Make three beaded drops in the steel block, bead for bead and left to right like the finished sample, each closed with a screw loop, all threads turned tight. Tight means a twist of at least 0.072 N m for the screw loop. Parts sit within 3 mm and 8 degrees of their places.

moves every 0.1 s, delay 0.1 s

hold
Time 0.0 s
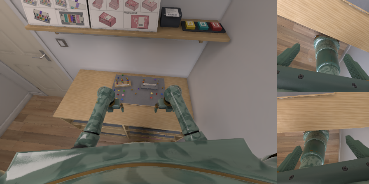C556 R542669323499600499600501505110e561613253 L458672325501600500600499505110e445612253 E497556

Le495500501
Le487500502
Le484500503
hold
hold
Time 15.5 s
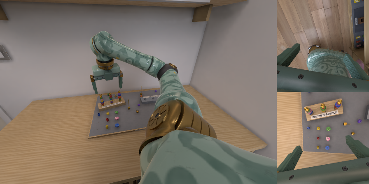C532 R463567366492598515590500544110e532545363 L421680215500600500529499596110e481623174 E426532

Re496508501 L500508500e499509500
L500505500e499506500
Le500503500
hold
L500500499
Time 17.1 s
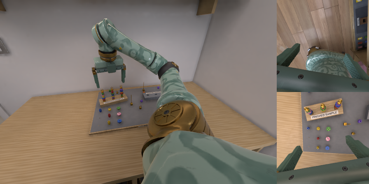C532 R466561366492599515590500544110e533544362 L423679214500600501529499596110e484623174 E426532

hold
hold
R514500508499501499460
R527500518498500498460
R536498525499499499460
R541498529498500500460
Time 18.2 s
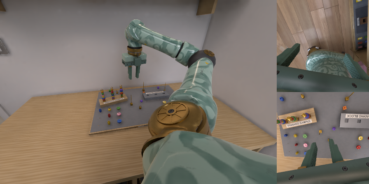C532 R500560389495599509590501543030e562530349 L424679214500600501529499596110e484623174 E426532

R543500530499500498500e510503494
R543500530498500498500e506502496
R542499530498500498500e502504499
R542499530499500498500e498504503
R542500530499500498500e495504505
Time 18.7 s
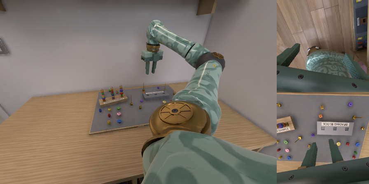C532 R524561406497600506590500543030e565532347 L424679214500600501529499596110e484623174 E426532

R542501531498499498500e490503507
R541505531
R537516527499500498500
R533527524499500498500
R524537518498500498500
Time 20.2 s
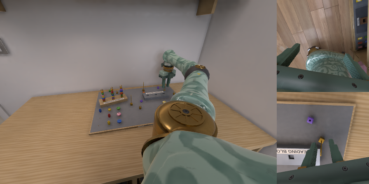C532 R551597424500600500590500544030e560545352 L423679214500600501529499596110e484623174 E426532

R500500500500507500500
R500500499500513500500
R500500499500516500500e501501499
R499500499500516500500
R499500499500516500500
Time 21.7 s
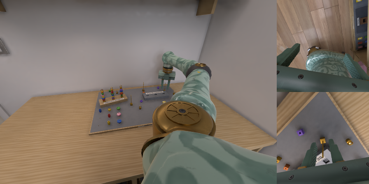C532 R550601424500600500596500472030e560543352 L423679214500600501529499596110e484623174 E426532

R500509500e500506499
R500504499
hold
hold
R501499500500500500470
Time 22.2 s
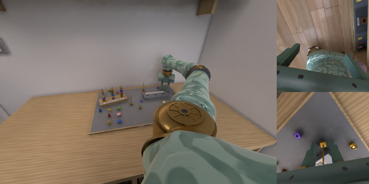C532 R550604424500600500596500472030e561545352 L423679214500600501529499596110e484623174 E426532

hold
R500500500
hold
hold
hold
R500485500
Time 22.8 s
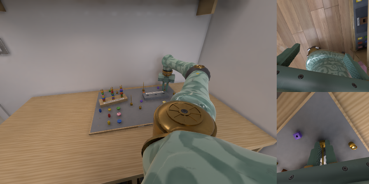C532 R550604424500600500596500472013e560545352 L423679214500600501529499596110e484623174 E426532

R499472498500499500500
R491476489500493500500
R482486482500487500500
R478493478500484500500
R477498477500483501500
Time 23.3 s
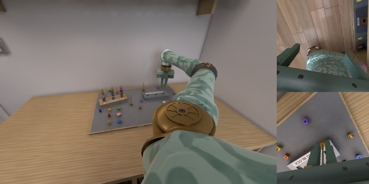C532 R543595417501600501599499488013e566541348 L423679214500600500529499596110e484623174 E426532

R476499477499483501500e511503491
R477500477499483500500e507504495
R479503479499485500500
R483505483499488501500
R490503490500493501500
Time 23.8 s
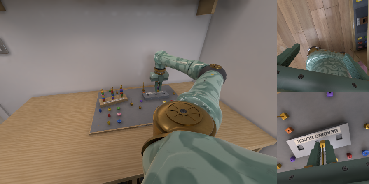C532 R531596406500600500599500517013e570542345 L424679214500600501529499596110e484623174 E426532

R497501496
hold
hold
R500503500
R500506501
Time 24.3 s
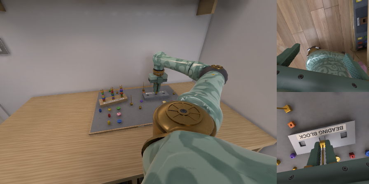C532 R530597405500600500598500519013e571542344 L423679214500600501529499596110e484623174 E426532

R500506501
R500505501
R500505501
R500505500
hold
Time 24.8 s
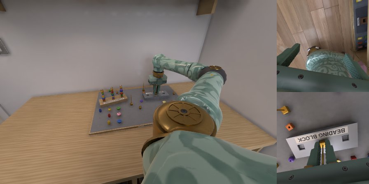C532 R530600406500600501598500519013e570543345 L424679214500600501529499596110e484623173 E426532

hold
hold
R500500499499500499513
hold
R500500499500500500500
hold
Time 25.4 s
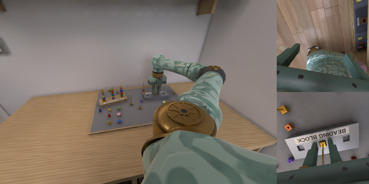C532 R530601406500600500598500519026e570543345 L424679214500600501529499596110e484623174 E426532

R501497500
R500486501502500500500
R501475502503500501500e502497499
R504466508503502501500e499496501
R507464518504505501504e493493506
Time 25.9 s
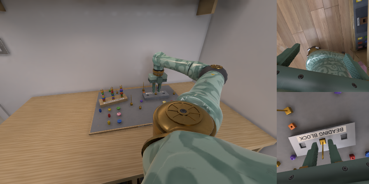C532 R531591408499600504598500518026e570542345 L423679214500600501529499596110e484623174 E426532

R509475530504508500500e485495511
R512487540504511500500e477500517
R514499544504512500500
R515508542505511500500
R512520534503509500500
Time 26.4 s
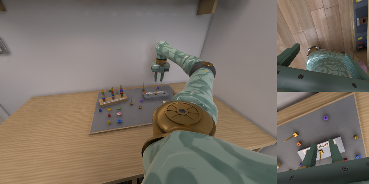C532 R537584426500600510600500501030e558541353 L424679214500600501529499596110e484623173 E426532

R508529524502507500500
R505531514
R503525505501501499500
R502513501
R501504500
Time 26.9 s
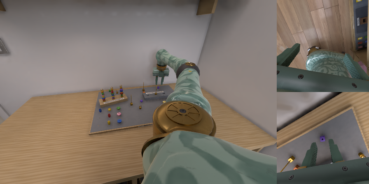C532 R540598435501599512600500493030e552543357 L424679214500600501529499596110e484623174 E426532

hold
hold
R500503502500506500500
R499508504500511500500
R499513504500508500500
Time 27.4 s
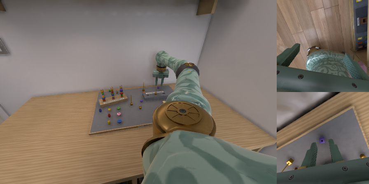C532 R540600436502599512599500484030e550544357 L424679214500600501529499596110e484623174 E426532

R501516501
R501513500
R500508499
R500504499
R500502500500500500470
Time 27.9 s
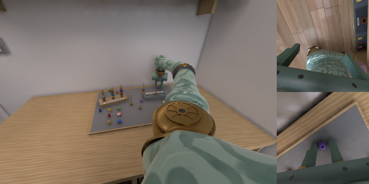C532 R540606436502599512598500482030e549545358 L424679214500600501529499596110e484623174 E426532

hold
R500502500
hold
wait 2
R500489500
R500476499
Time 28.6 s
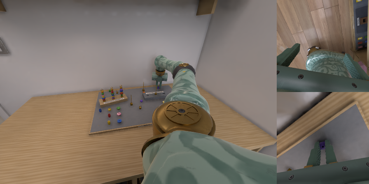C532 R540604436502599512598500482013e549544358 L424679214500600500529500596110e484623173 E426532

R500463497500499500500
R499457493500497500500
R497457486500495500500e516496492
R494461479500493500500e521497490
R491472470500489500500e528496485
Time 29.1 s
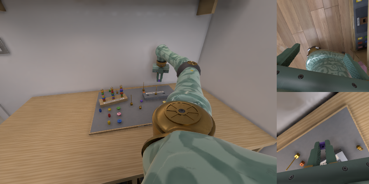C532 R539585432501599512599500488013e556542354 L424679214500600501529499596110e484623173 E426532

R488483462500486499500e533497479
R487492458499485500500e530499480
R487498459499486501500e526500481
R490500465499488500500e520500484
R492500473499490500500e513500489
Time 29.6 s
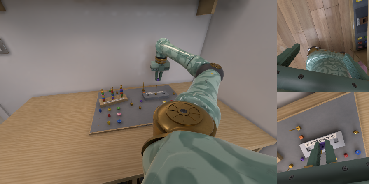C532 R531579410499599513599499514013e571541344 L423679214500600501529499596110e484623174 E426532

R496500485
R499500494499498500500
hold
hold
R500499500
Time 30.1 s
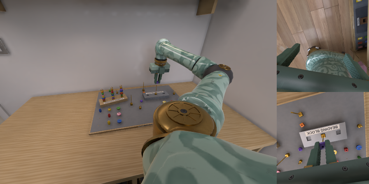C532 R530579406498599512598500519013e573541342 L424679214500600501529499596110e484623174 E426532

hold
R500499500
hold
R500499500
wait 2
R500506499
R500512499500499501500
R500511500
R500507501
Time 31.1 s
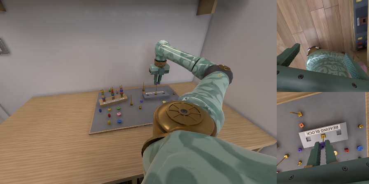C532 R530583406497599512598500520013e573542342 L423679214500600501529499596110e484623173 E426532

R500505500
R500504499
hold
R500500500
hold
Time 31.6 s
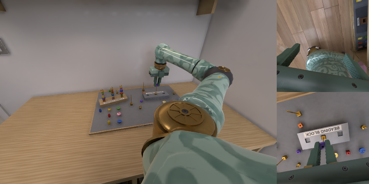C532 R530585406497599512598500520013e574543342 L423679214500600501529499596110e484623174 E426532

hold
R500512500
R500525500e502512498
R500529500e501514499
R500527499e501511499
R500518499
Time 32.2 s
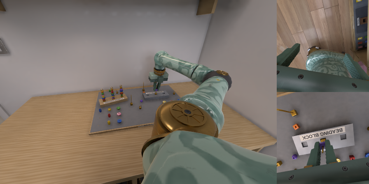C532 R530596406497599512598500520013e574547341 L424679214500600501529499596110e484623173 E426532

R500509500
hold
hold
hold
hold
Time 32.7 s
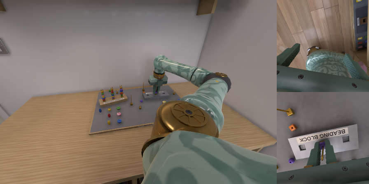C532 R530599407497599512598500520013e574548341 L423679214500600501529499596110e484623174 E426532

R501500499500500500513
hold
hold
R500499500
R500497499499500499500
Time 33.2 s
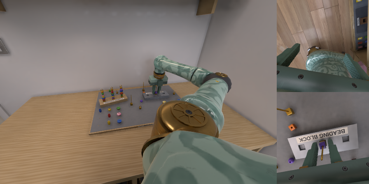C532 R530599406497599512598500520026e574548341 L423679214500600501529499596110e484623174 E426532

R502487496497500499500
R505478491494500499500
R513481477492500498500e508489492
R520490465493500498512e518492481
R523497460496500499500e524495473
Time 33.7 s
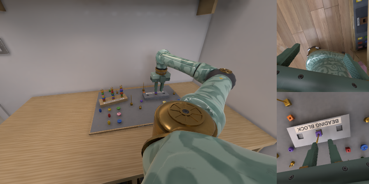C532 R535591397500600502598500520034e578543337 L424679214500600500529500596110e484623173 E426532

R522503462e524500470
R515512475e517507477
R506519488e507511490
R501515496
R501505498499500500500
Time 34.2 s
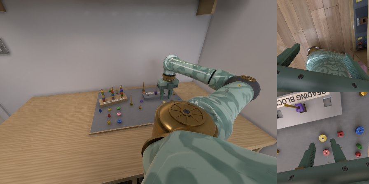C532 R541597385500600501598500520038e585546327 L423679214500600501529499596110e484623173 E426532

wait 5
R501500500
hold
hold
hold
R500503502
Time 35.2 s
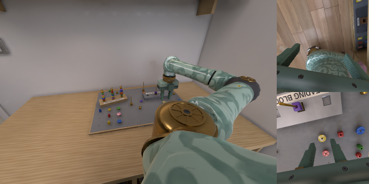C532 R542598386500600500598500520038e585546327 L423679214500600501529499596110e484623174 E426532

R499507505
R499512504
R499515501
R500513499
R500509499e500509499
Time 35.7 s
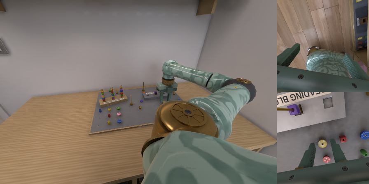C532 R542604387500600500598500520038e585549328 L423679214500600501529499596110e484623174 E426532

R500504500
hold
hold
R500500500500500500462
R500500500
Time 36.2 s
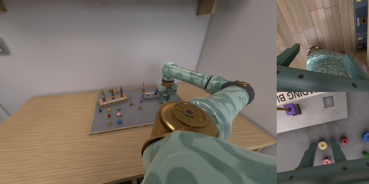C532 R541605387500600500598500520021e585551328 L423679214500600501529499596110e484623174 E426532

hold
hold
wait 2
R500486500
R500472500
R499461501e499479502
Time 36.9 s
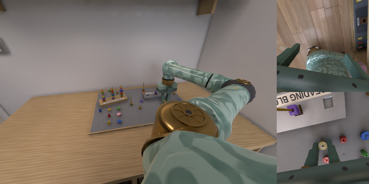C532 R541597387500600500598500520021e585547329 L423679214500600501529499596110e484623174 E426532

R498456505e496477505
R494456512e490476512
R489461519e484478519
R483475528e477486526
R480489534e472495529
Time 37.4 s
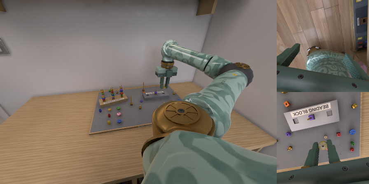C532 R536579395500600499598500520021e577536337 L423679214500600501529499596110e483623174 E426532

R481497532e473501526
R485499525
R493499513
R498500504
hold
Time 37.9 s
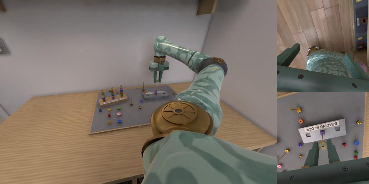C532 R530578406500600500598500520021e568536346 L423679214500600501529499596110e484623174 E426532

hold
R500511499
R501521498
R501517500
R500508501
R500505501
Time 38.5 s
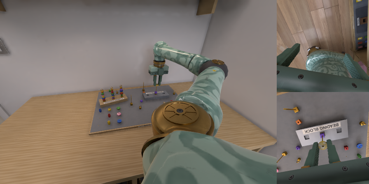C532 R530584406500600500598500520021e569538345 L423679214500600501529499596110e484623173 E426532

R500505500
R500511499e501507500
R500518499e502510499
R500521500
R500520500
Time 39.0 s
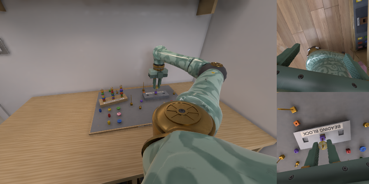C532 R530592406500600500598500520021e570541345 L424679214500600501529499596110e484623174 E426532

R500514499
R500507499
R501502500
R500500500
hold
